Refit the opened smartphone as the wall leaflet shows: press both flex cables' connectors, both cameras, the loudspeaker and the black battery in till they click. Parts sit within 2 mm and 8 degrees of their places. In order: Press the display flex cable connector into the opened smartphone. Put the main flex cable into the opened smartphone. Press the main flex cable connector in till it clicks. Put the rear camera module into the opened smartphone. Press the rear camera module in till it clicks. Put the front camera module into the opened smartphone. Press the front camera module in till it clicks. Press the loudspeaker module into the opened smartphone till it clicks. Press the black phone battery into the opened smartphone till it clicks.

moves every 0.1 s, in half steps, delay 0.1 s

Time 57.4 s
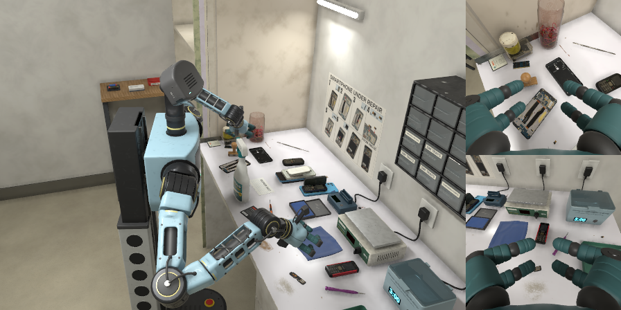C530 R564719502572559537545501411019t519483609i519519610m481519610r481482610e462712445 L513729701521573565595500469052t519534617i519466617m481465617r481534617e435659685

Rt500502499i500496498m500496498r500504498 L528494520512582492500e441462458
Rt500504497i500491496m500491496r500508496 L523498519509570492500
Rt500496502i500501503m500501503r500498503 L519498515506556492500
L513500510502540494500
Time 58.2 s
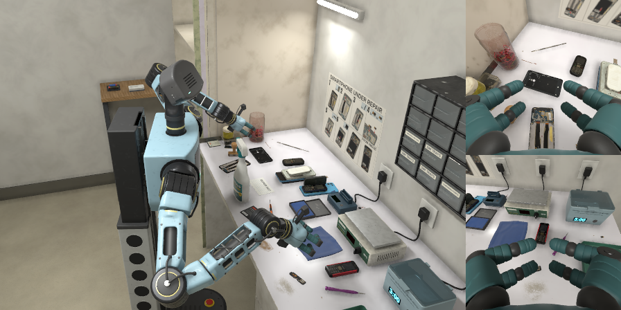C530 R564719501572559537545501411015t519484609i519515609m481515609r481484609e462711445 L520728705560566545560500420052t519534617i519466617m481465617r481534617e423651676

hold
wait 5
B499498502
B497491508
B493480517
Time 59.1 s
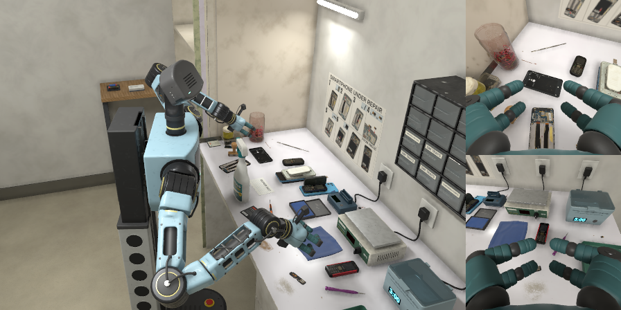C530 R565719502572559537545501411015t519484609i519516609m481516609r481484609e462711445 L520728705560566545561500420052t519534617i519466617m481465617r481534617e422651676

R495500493500500500500 B489470526
B486460535
B484451542
B482444548
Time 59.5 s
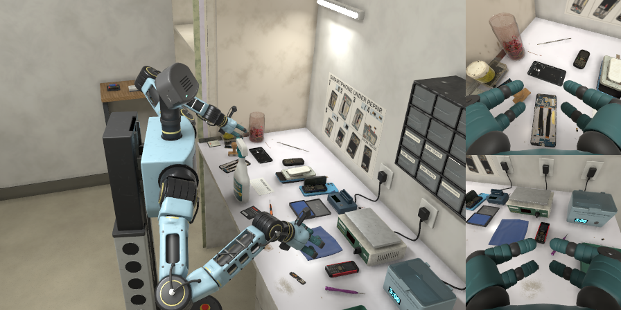C530 R565719499569559542551501414015t519484609i519516609m481516609r481484609e466712435 L506728699557566549566500425052t519534617i519466617m481465617r481534617e411650662

B480439552
B479436556
B479434557
B479433557
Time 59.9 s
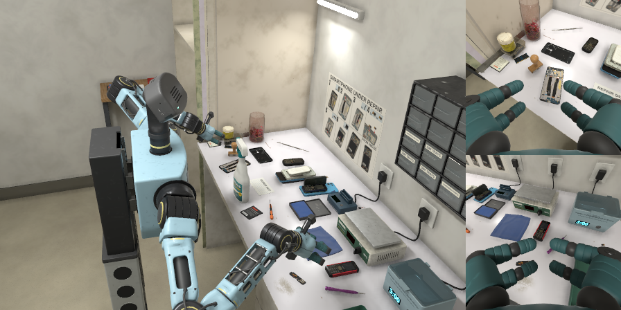C530 R566719492562559551563501422015t519484609i519516609m481516609r481484609e479711415 L479728682549566557576500435052t519534617i519466617m481465617r481534617e390651632

B480435556
B481439553
B482445548
B484451542
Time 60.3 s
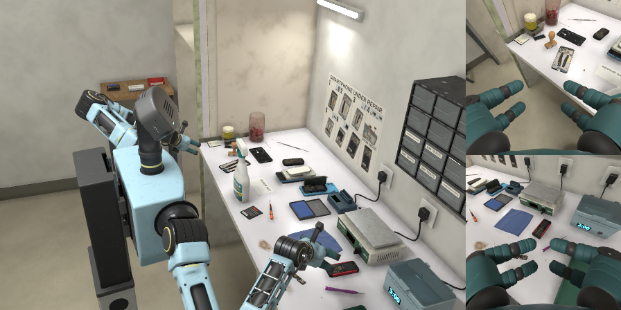C530 R570719485553559561575501434015t519484609i519516609m481516609r481484609e496711395 L453728658539566564586500449052t519534617i519466617m481465617r481534617e374651595

B486460535
B489469527
B493480518
B497490509
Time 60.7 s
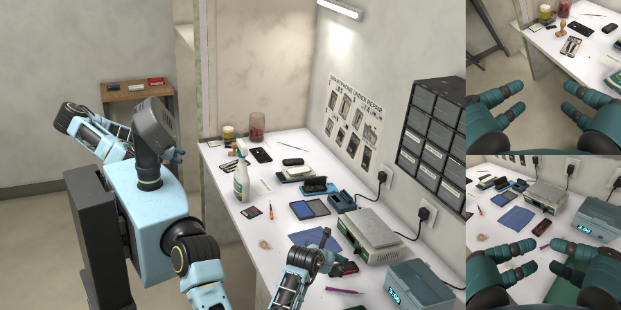C530 R572719481546559566581501442015t519484609i519516609m481516609r481484609e508711384 L438727640532566568591500458052t519534617i519466617m481465617r481534617e366651570

hold
hold
R499498502 L499502502
hold
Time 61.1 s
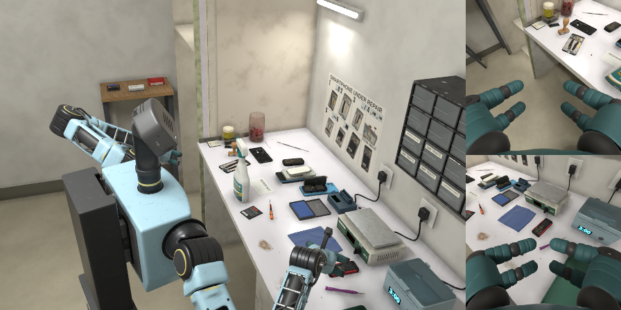C530 R573719482545559567582501443015t519484609i519516609m481516609r481484609e510711383 L436728639531566569591500459052t519534617i519466617m481465617r481534617e365651566

hold
hold
hold
R512504494499502502500
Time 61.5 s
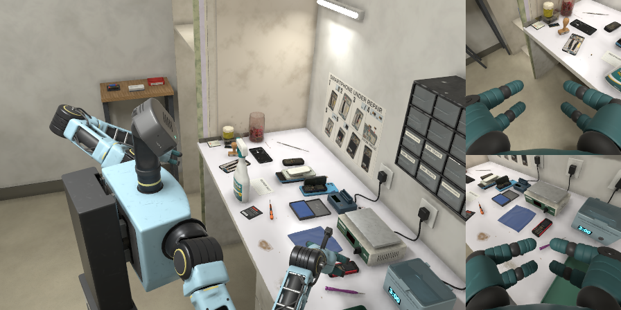C530 R573719481545559567582501443015t519484609i519516609m481516609r481484609e510711383 L436728639531566569591500459052t519534617i519466617m481465617r481534617e365651566

R530510488495506503500
R561522475489514507500
R588532463483520512500
R614542453479524517500
